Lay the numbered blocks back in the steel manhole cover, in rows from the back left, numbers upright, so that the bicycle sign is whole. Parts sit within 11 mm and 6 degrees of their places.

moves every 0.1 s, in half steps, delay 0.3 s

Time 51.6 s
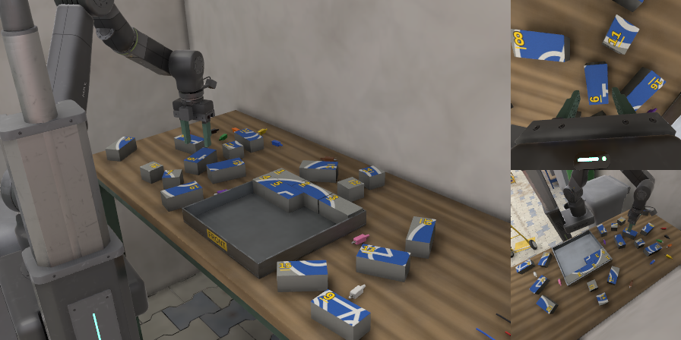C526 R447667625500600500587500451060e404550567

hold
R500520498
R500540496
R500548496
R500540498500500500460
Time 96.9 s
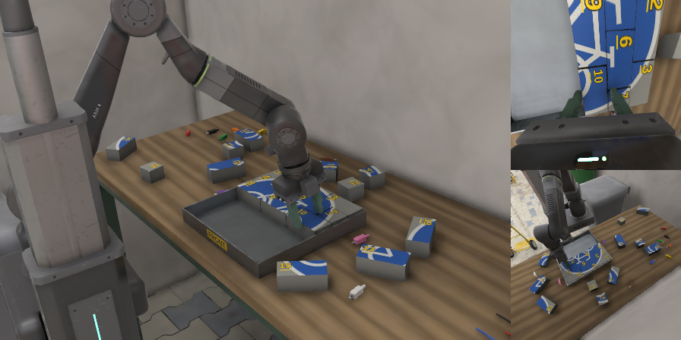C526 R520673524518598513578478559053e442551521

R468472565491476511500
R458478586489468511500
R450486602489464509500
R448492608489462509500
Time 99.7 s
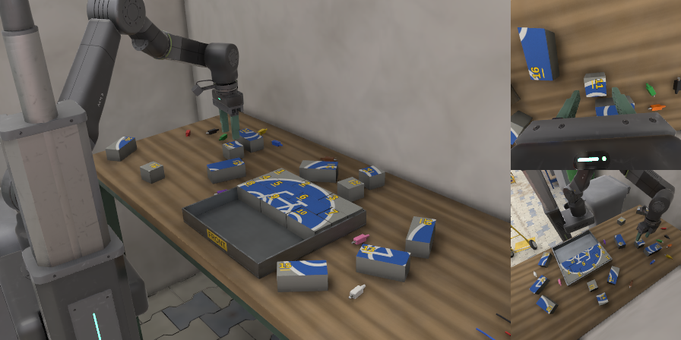C526 R470668639500600500451500587060e417563578

R500542498500498500460
R498524500502498500460
R498510498500500500460
hold
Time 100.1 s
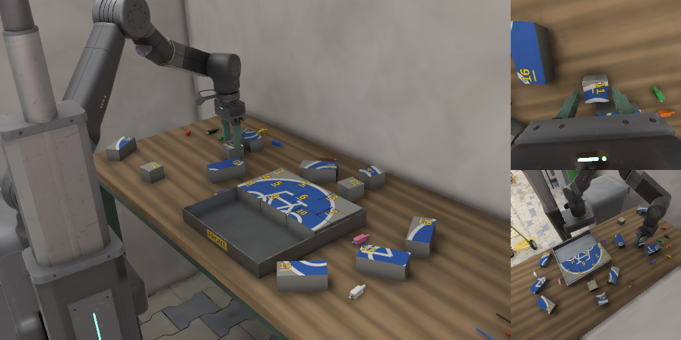C526 R471677639500600500451500587060e419567581

R498500498
R500500498502500500490
R500500498502500500490
R500500500500500500490
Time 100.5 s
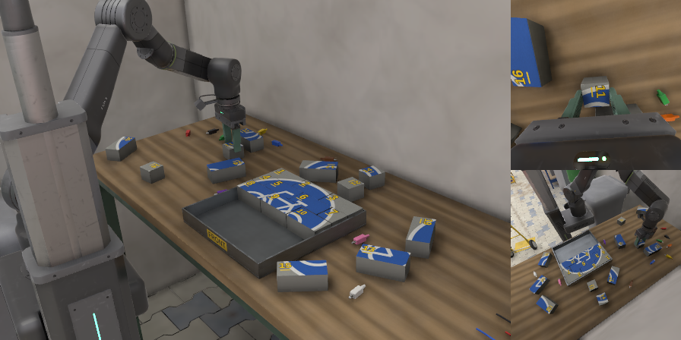C526 R471678639500600500451501587048e419568581

hold
hold
R498482498
R498462498
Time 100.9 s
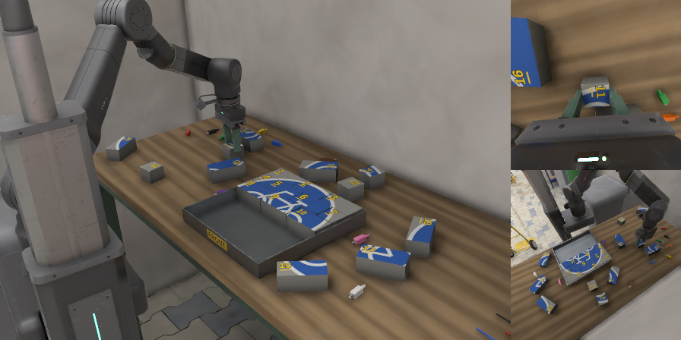C526 R471678639500600499451500587048e419568582

R498442498
R498434496500502500500
R500442480500510500500
R502460458500520500500
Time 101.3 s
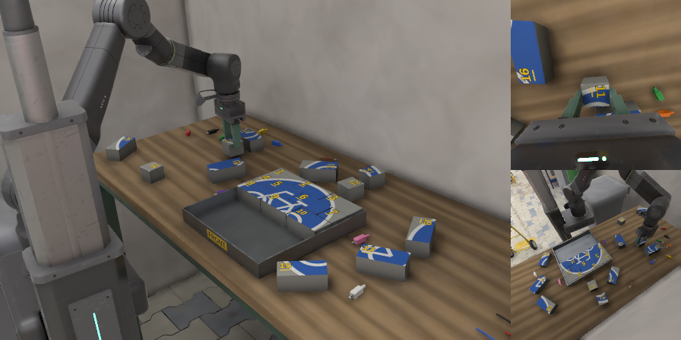C526 R471670639500600500451500587048e418565579

R502474432500534500500
R502478410500546500500
R502484394500554500500
R501492386500558500500
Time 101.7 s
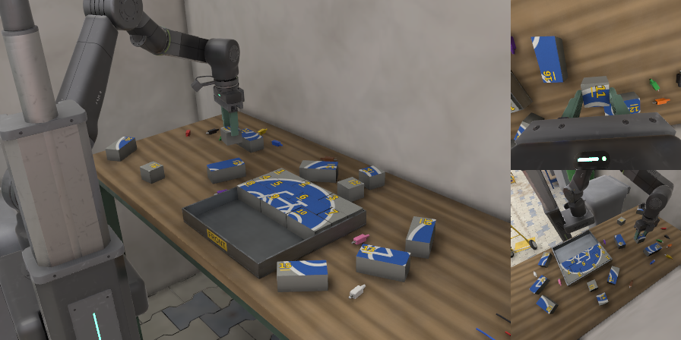C526 R471662630500600500465500594048e416557571

R501496384500558500500
R501496384498558500500
R503498384498558500500
R503500386500558500500
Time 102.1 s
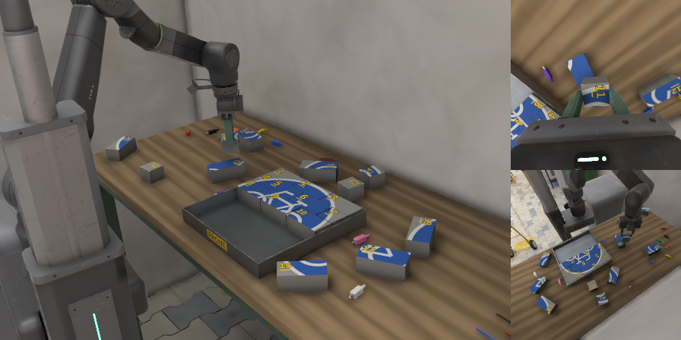C526 R472661606500600501507499600048e414548557

R501502386500558500500
R501504386498558500500
R502506396498554500500
R500508410498546500500
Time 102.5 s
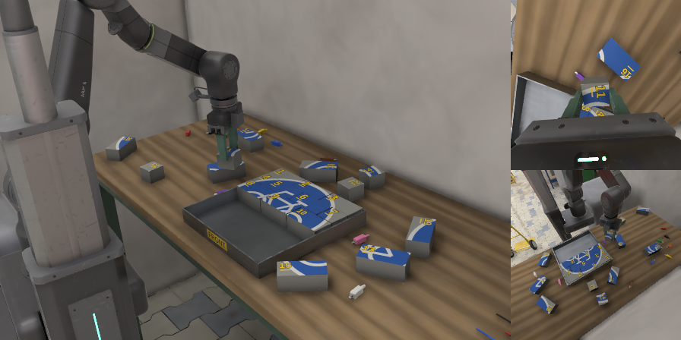C526 R472661578500600501555499584048e413541544

R500506434498534500500
R500506456500522500500
R498502480500510500500
hold
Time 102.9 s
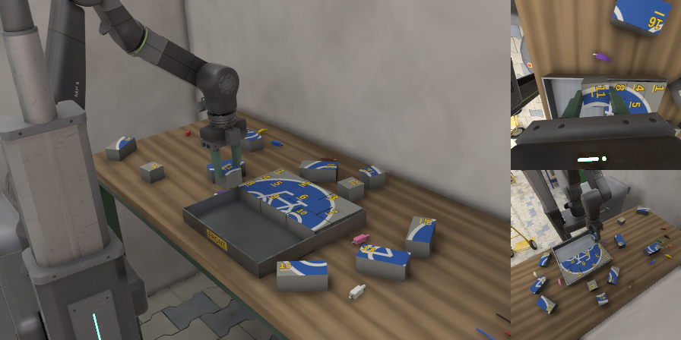C526 R473663561500600500577500564048e412539536

hold
hold
R500506498
R500518498
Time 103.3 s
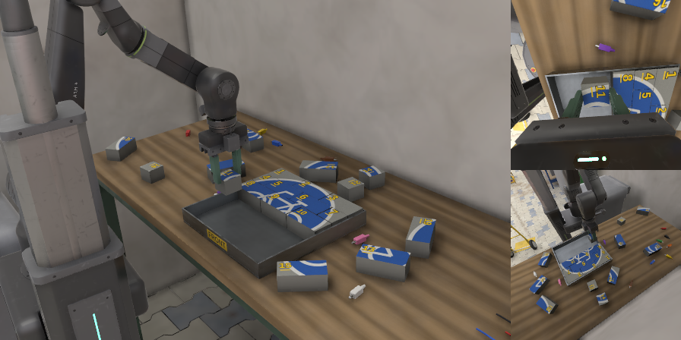C526 R473664559500600500580500560048e413539535

R498532500
R498540502
R498540504
R496536504
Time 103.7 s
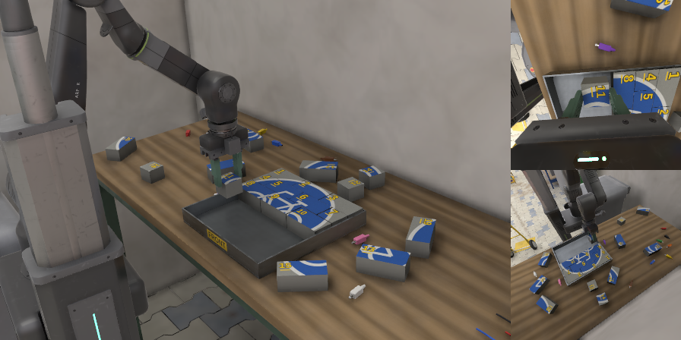C526 R473668558500600500580500561048e415540536

R496526502
R498518500500500500510
R498508500500500500505
hold
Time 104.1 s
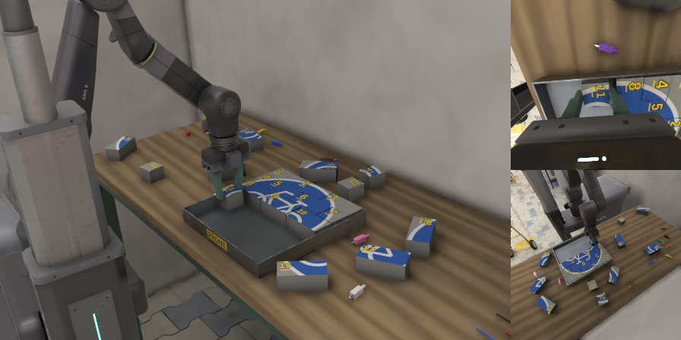C526 R473676559500600500580500561048e420543541

hold
hold
hold
R498498500500500498500
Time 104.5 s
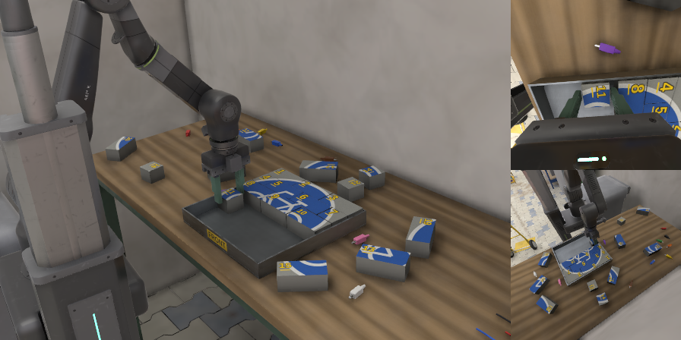C526 R473677559500600500580500561053e421544541

R498492500509500489500
R498488500516500477500
R498486500518500476500
R502488504516500479500
R511494511509500487500
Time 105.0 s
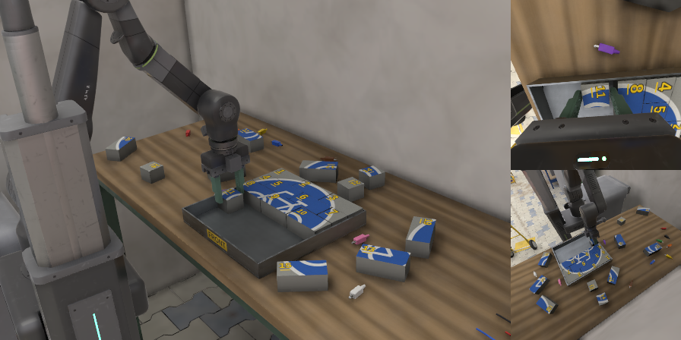C526 R473676559505600504579493560053e418542539

R517498516
R513498511
R504498504
hold
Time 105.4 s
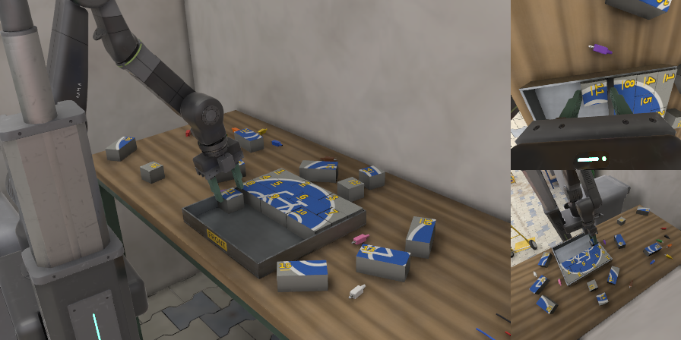C526 R474675561518597514577477559053e416540537

hold
R496484498
R496468500500500500507
R497462516497502506500
R498466538493502509500
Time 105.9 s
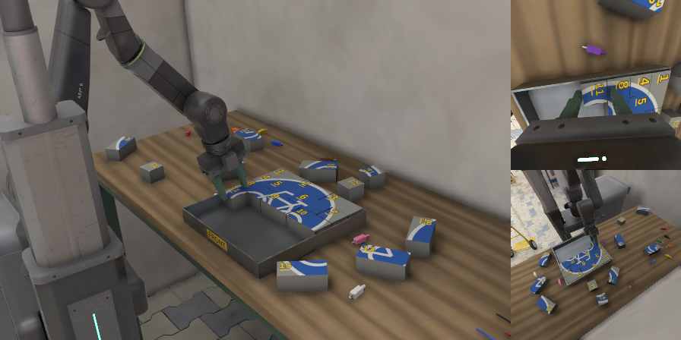C526 R476674562518597513577478559053e415540537

R502472568491502511500
R501480593491502511500
R504488609491502513500
R505492615491504513500
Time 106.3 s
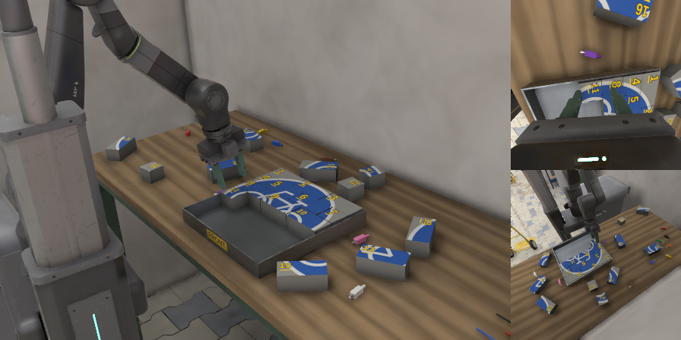C526 R476667567514599510579483559060e412539538

R505496617491504511500
R505498617493502509500
R505500619497502508500
R507500619500504502500
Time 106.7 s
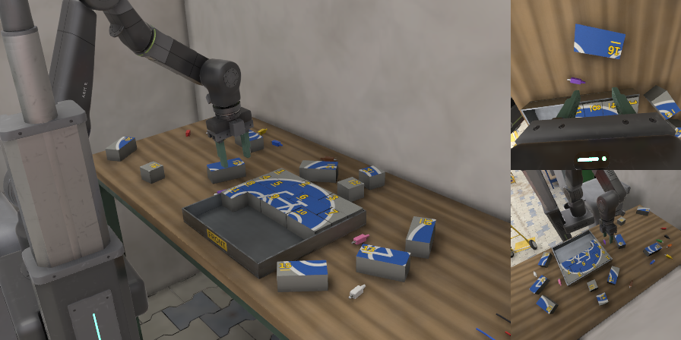C526 R477664591504600502582495558060e417546553

R509500619
R509500619502502500500
R509504619502504500500
R509506617
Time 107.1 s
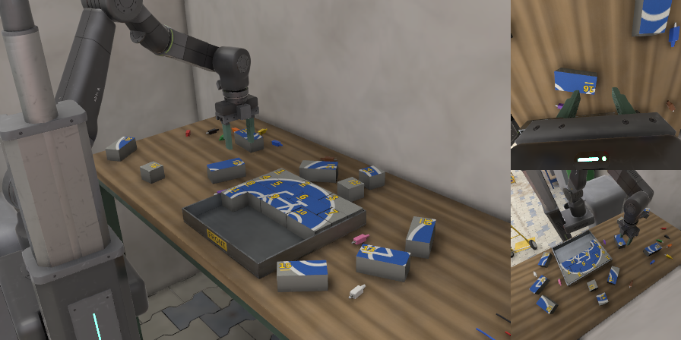C526 R479664618500600499583500556060e421557568

R508508607502502500500
R505508593502502500500
R504508567
R504506543502502498500
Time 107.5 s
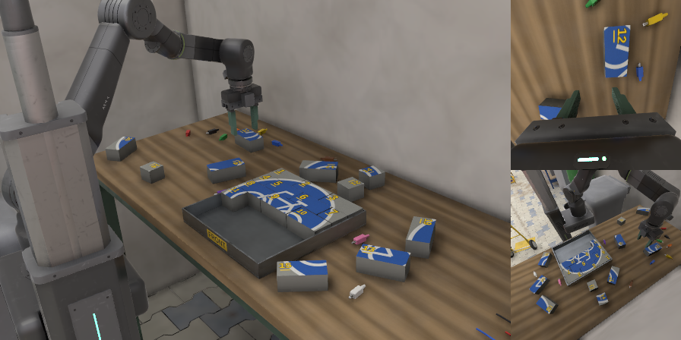C526 R481666647500600499584501554060e423572583

R502502518
R500498504
hold
R500498498500500500500
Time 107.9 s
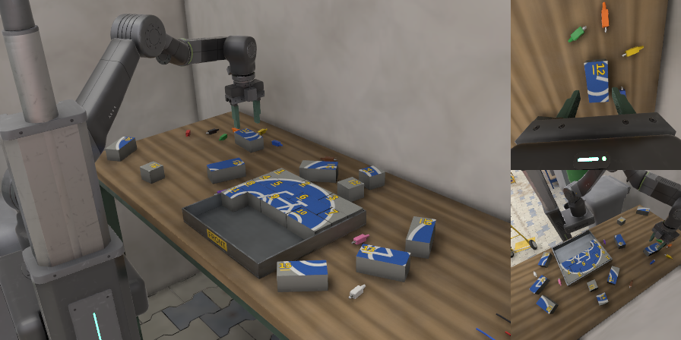C526 R482667658500600500585500553060e424581590

hold
hold
hold
hold
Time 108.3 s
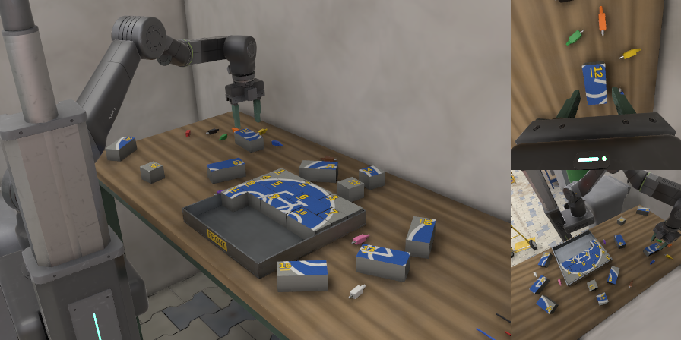C526 R482667658500600500585500553060e425581590

R498498496
R500498496
R500496496
hold
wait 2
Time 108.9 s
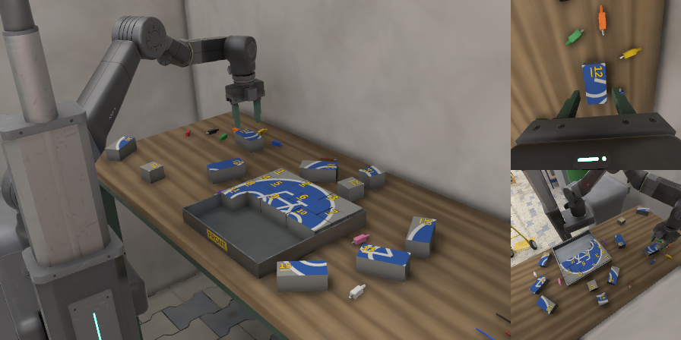C526 R482667658500600500585500553060e425581590

R498520498
R496542498
R496548500
R498540498500500500460
R498526498500500500460
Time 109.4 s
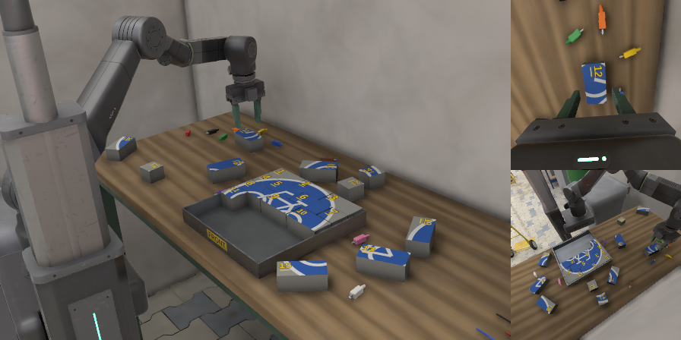C526 R482670657500600500585500553060e425582591

R498510498500500500460
R498500498
R498500498502500500460
R500500498502500500490
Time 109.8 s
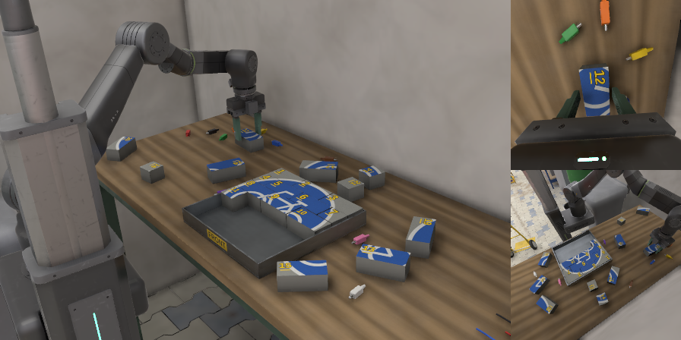C526 R482678658500600499585500553056e426585592

R500500498500500500490
R500500498500500500490
hold
hold
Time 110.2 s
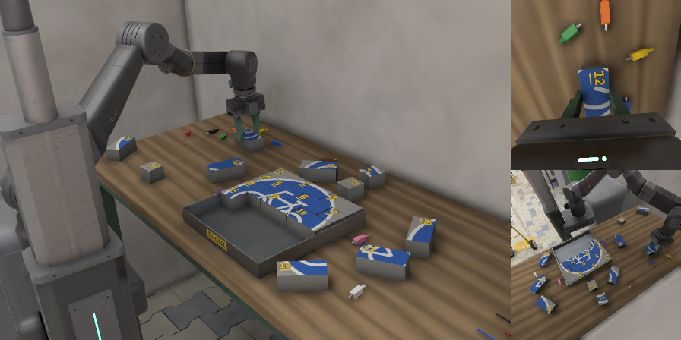C526 R482678658500600500585500553048e426585592

hold
R498482498
R498462498
R500438498
R499428494
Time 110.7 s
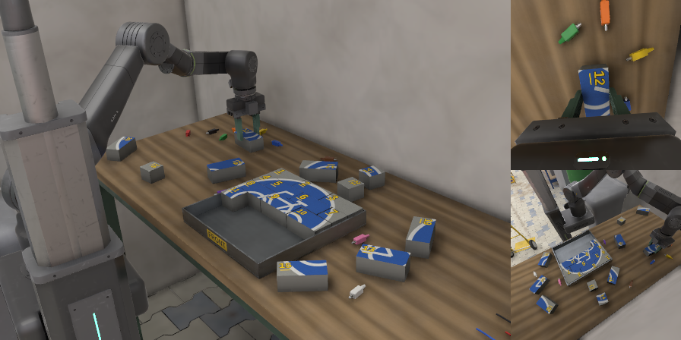C526 R482678658500600499585500553048e426585592

R500442478
R500460456
R501472424500498500500
R501474400
